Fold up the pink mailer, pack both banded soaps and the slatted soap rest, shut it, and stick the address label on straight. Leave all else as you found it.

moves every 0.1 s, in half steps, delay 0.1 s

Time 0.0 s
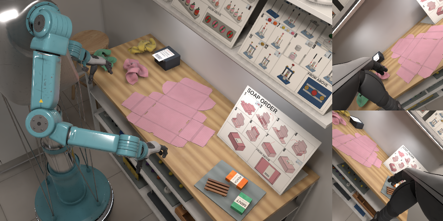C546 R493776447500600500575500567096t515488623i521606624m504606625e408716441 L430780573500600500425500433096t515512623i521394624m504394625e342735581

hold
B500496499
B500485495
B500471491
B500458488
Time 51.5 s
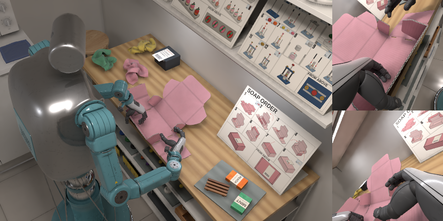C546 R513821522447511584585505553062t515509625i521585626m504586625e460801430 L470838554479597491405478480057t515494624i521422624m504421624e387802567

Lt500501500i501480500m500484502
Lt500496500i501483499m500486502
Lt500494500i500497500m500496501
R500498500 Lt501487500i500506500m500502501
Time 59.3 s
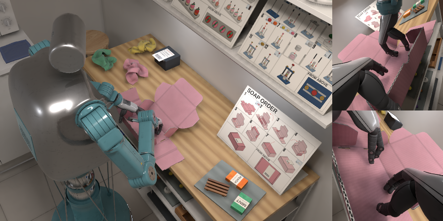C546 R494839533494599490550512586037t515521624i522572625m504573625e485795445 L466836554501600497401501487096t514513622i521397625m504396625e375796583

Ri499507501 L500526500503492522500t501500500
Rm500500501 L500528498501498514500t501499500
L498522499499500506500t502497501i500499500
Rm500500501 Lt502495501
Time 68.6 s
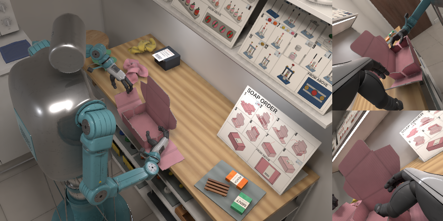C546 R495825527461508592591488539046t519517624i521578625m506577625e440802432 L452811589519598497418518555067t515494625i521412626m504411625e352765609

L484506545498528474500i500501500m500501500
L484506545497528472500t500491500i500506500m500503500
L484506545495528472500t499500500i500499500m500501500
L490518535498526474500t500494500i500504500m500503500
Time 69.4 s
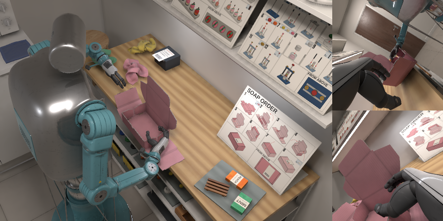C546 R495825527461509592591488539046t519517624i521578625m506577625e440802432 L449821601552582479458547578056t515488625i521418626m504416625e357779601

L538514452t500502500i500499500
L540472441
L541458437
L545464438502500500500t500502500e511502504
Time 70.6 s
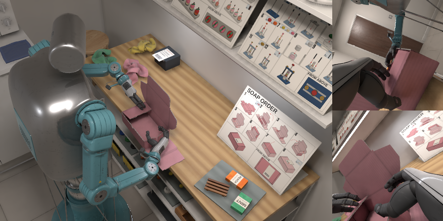C546 R495825527461509592591488539046t519517624i521578625m506578625e440802432 L477827569554583485465539585059t515490625i521416625m504416625e375789595

R502510500499500504500 L499532494524488515500t501494500i500504500m500502500
Re506498492 L498526499520490514500t501493500i500505500
L498522500515492511500i500505500m500502500
L498516500512494507500t500495500i500505500m500503500
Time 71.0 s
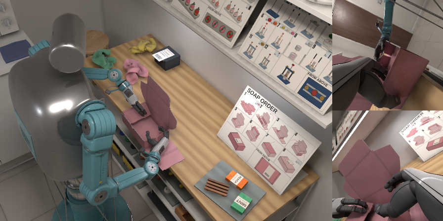C546 R495825527461509592591489539046t518517624i521578625m506578625e441801431 L476833569546589502454521586051t516484625i521419625m504418625e375789595

L499512502512494507500t500495499i500505500m500504500
L499512502513494509500i500505500m500504500
L499510502513494509500t500496499i500505499m500504499
L497508503512494507500t500496500i500505500m500504500
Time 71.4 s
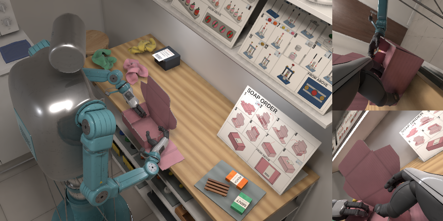C546 R495825527461508592591489539046t518517624i521578625m506578625e441801431 L475836569540591512450511586042t516479624i521423625m504422625e376789594

L499506502512494507500t500497500i500505500m500503500
L499506502510494506500t500497500m500502500
L501504504t500497500i500505500m500503500
L501504506502500501500t500497500m500503500
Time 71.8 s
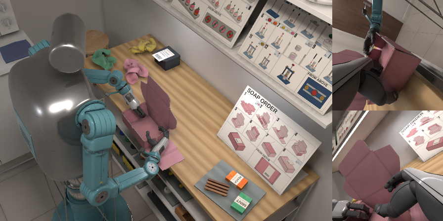C546 R495825527461508592591489539046t518517624i521578625m506578625e441801431 L475837570536591520446502584035t516476624i521426625m504426625e377790593

L502504508502500501500t500497500i500504500m500503500
L502504508t500496499i500505499m500503499
L501504506502498501500t500495499i500506499m500503500
L501504506t500494499i500507499m500504500
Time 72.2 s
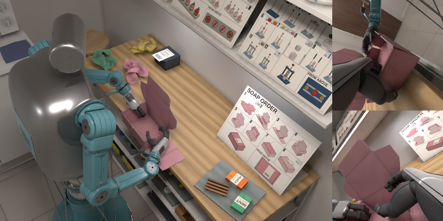C546 R495825527461508592591489539046t518517624i521578625m506578625e441801431 L474837571535591521445501584028t516472623i521429625m504429625e377790593

L499502506t500495499i500507499m500503500
Lt500494499i500508499m500503500
L497502507t500493498i500510498m500504499
L497502507t500493498i499511498m500505499
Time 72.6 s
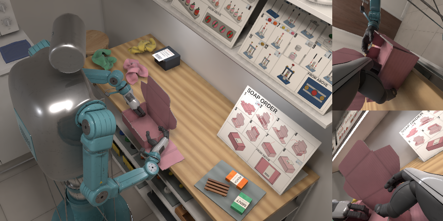C546 R495825527461508592591489539046t518517624i521578625m506578625e441801431 L474837571534591522445500584023t516469623i521430625m504431625e377790593

L498502509t500492498i499512497m500505498
Lt500491498m500506498
Lt501490497i500513497
Lt501489497
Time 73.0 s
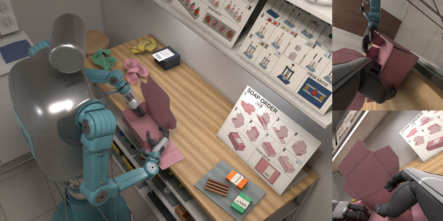C546 R495825527461508592591489539046t518517624i521578625m506578625e441801431 L474837572534591522445501584021t516468623i521431625m504432625e377790594

Lt501488496i500514496
Lt501487496i499514496m500506498
Lt501486495i499515496
Lt501485495i499515496
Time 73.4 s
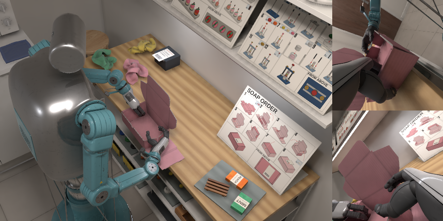C546 R495825527461508592591489539046t518517624i521578625m506578625e441801431 L474837572534591522445501584020t516467623i521431625m504433625e377790594

hold
Lt501484494i499516495m501507497
Lt502483494i499517495
Lt502482494i499518495m500508498
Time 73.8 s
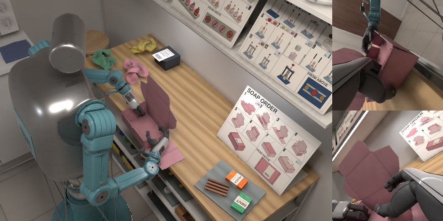C546 R495825527461508592591489539046t518517624i521578625m506578625e441801431 L474837572534591522445500584019t516467623i521432625m504433624e377790594

Lt502481493i500518495m500508498
Lt502480492i500517495m500508498
Lt501485495i500512497m500505499
Lt501487495i499509497
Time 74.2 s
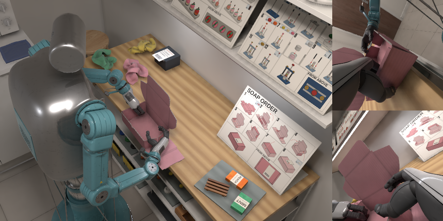C546 R495825527461508592591489539046t518517624i521578625m506578625e441801431 L474838573534591523445500583009t516463622i521439624m504439623e376789594

R500510500 Lt501487495i499507497m500502499
Lt502484494i499509497m500503499
Lt502482492i500511496m500504498
Lt503482492
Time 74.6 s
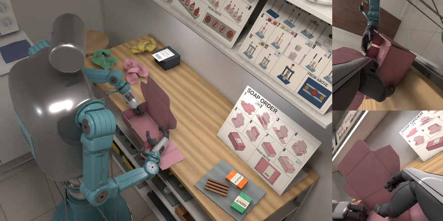C546 R495825528461509592591489539047t518517624i521578625m506578625e441801431 L474838573534591523445500583004t516460622i520441624m504440623e376789594

Lt503480491i500514495m501507498
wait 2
Lt503478491i499514495m500507497
L501502496501502498500t502482493i499512496m500506498
L499508496507500486500t501485495i499510497m500505498
L497512497515500476500t501488496i499508498m500504499
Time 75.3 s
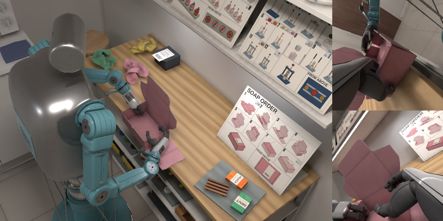C546 R495825528461508592591489539047t518517624i521578625m506578625e441801431 L474838573536590524445500584004t516461622i521442624m505441624e375790593

L495514497518500473500t501489497i499506498m500503499
L495514497518500473500t502490497i499505498
L495514497518500473500t502491497
L497514497518500473500i500504499
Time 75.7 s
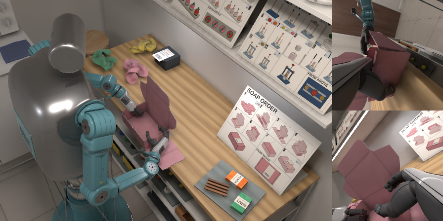C546 R495825527461508592591489539047t518516624i521578625m506578625e441801431 L474838573553578534445501583005t515462623i521442624m505441624e366792589

L497514497518500473500t503491497
L495516497517500475500i500503499m500502499
L495520497513502485500t500491497i500505498
hold
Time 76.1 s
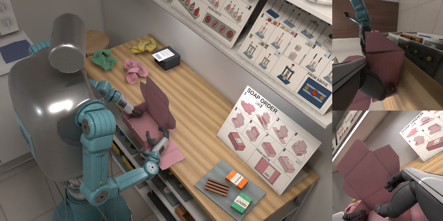C546 R495825527461508592591489539046t517516624i521578625m507577625e441801431 L474837573564565542444501583005t518463623i521443625m505442624e362793584

Lt499491497
Lm500501500
L496520499t498493498i500503499
L496518499503502497500t498495498i500501499m500499500
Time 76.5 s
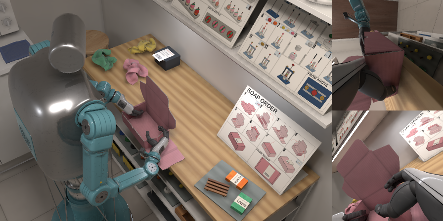C546 R495825527461508592591489539046t517517624i521578625m507577625e441801431 L474837572563565542444501583006t518463623i521443624m505442624e362793585

L496514499500502502500t499497499
L496510499499502504500t500499500i500501500m500500499
L493492497496502507500t501501500i500499500m500499500
L484452492489502515500t501502500i500499500
